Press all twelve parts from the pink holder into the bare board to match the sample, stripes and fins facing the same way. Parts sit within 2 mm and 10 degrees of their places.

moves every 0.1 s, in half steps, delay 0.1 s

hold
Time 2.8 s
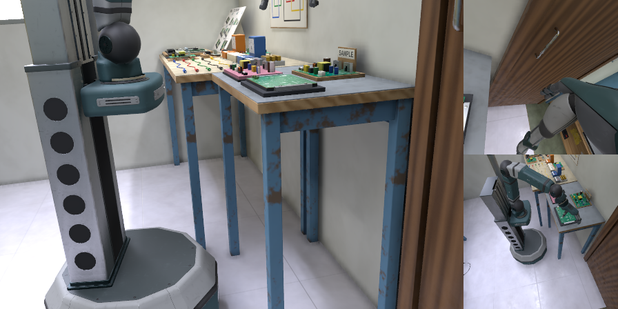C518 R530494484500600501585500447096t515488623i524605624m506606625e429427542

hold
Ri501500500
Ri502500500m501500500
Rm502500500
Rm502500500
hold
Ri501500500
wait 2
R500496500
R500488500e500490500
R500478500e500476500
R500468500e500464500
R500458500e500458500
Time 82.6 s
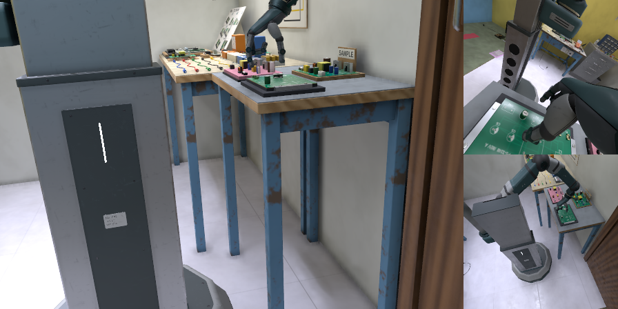C518 R522528539518594473402519502040t515508624i515583625m506543574e482413529

R494494548488548461500t500512500i500488500
R496494548490550461500t500509500i500495500
R496494548496552462500t500502500i500495500
R498494547499554465500t500502500
R498496547503556468500t500500499
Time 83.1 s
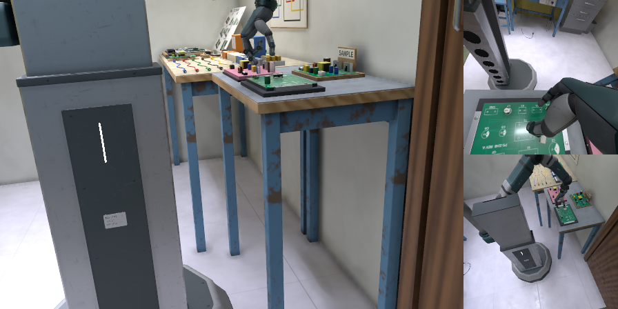C518 R521527551531584455421549537023t515520625i515573626m506543574e474407534

R500496547507558469500t501506499i501493499m500500499
R498496547510558470500t500502500i500497500m500501500
R498494547512560472500t501507499i501493498m500500499
R498496547515560477500t500499500i500503500m500500501
R500496547519562477500m500500501
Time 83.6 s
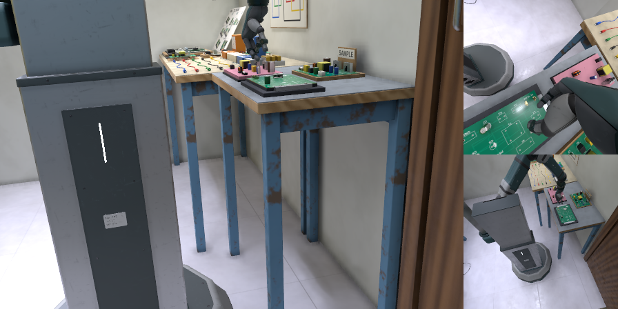C518 R520525564525580445470560574015t516525624i516567624m506543573e469403536

R498496547523562478500
R498496547526562481500
R498496547530562484500
R498496547532562486500
R497498544535562489500
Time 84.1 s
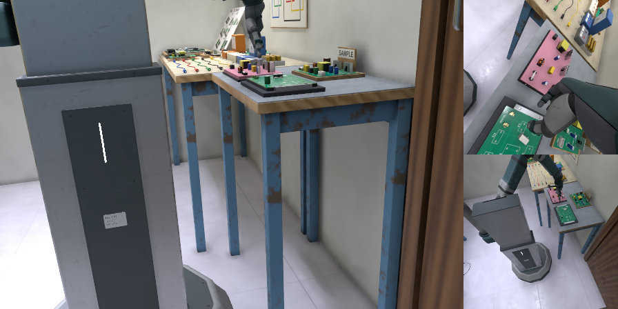C518 R519525576509589456526540588020t515522624i516571625m506543574e464399537

R497498544539560492500
R497498544540558494500
R497500544544556497500
R495500542545556499500
R495502542549554502500
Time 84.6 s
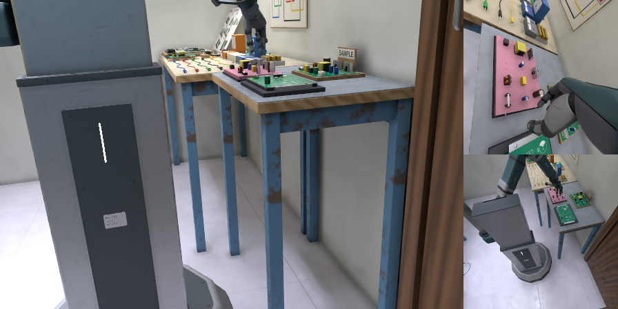C518 R518525589498599490570508571020t515522624i516571625m506543574e462398538

R495504542550552504500
R495506542552548505500
R496506540554546507500
R496506540557544510500
R496508540559540512500
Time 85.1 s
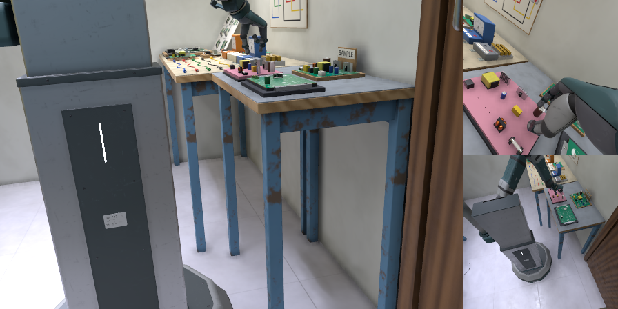C518 R517525600497594533592490537020t515522624i516571625m506543574e464403542

R496510540560536515500
R495510542562534517500
R495512542563530519500
R495510536556524518500
R496508528546518514500
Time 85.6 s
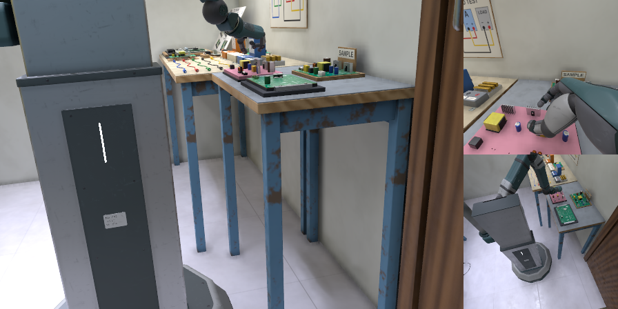C518 R516527613503561579600496500020t515522624i516571625m506543574e468415551

R499504516529510508500
hold
R500500502
R500500500500500500500
hold
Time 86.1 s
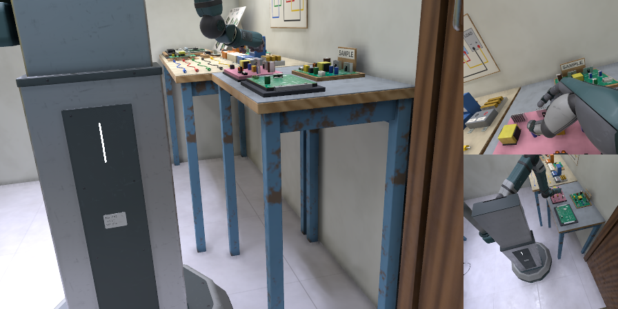C518 R516527616504550586600500495020t515522624i516571625m506543574e469419553

B496500500
B486500500
B472500500
B459500500
B448500500
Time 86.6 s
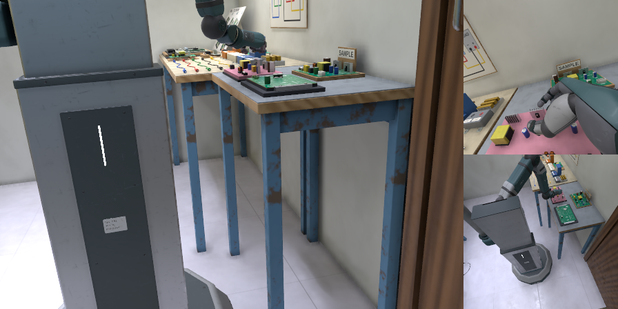C518 R519527606504550586600500495020t515522624i516571625m506543574e472419544

R500498500 B441500500
B436500500
B434500500
B434500501
B439500501
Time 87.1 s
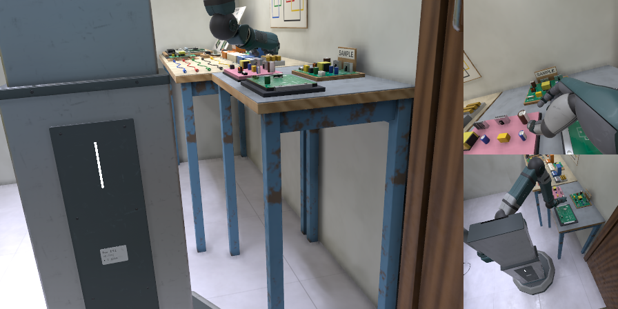C518 R527527571504550586600500495020t515522624i516571625m506543574e480419512

B446500500
B456500500
B467500500
B479500500
hold
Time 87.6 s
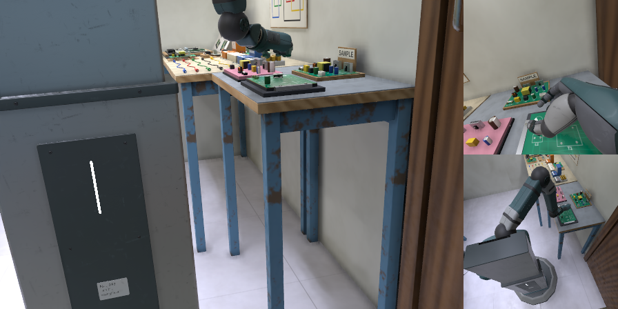C518 R532527554504550587600500495020t515522624i516571625m506543574e485419491

hold
hold
hold
hold
hold
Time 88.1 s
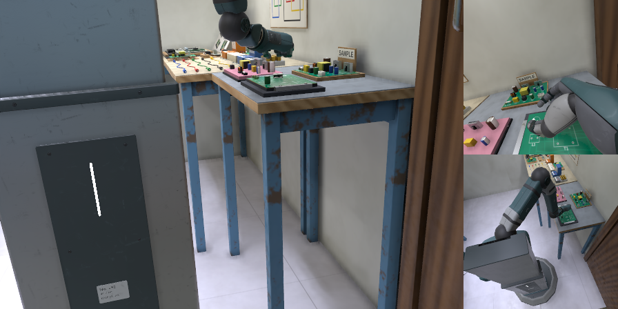C518 R532527554504550586600500495020t515522624i516571625m506543574e485419491

hold
hold
R500508500
R500518500
R502528502
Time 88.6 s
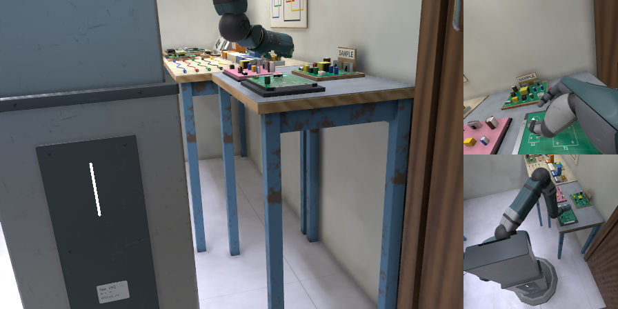C518 R532529554504550586600500495020t515522624i516571625m506543574e485420492

R502534502
R500532500
R500524500
hold
hold
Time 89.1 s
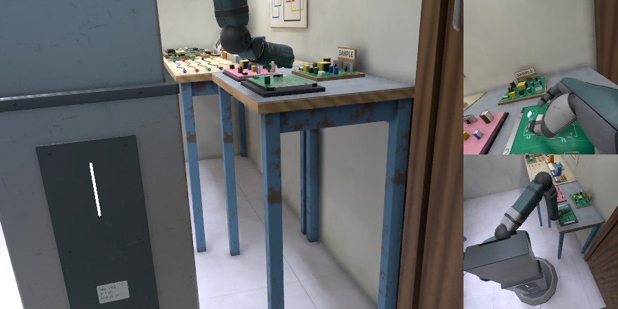C518 R532535554504550586600500495020t515522624i516571625m506543574e487426494

R500500500
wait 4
R500508500t500502500i500499500
R502516498t500507499i500494499m500500498
R502522498t500502500i500498500m500500499
R500524500t500507499i500493499m500500498
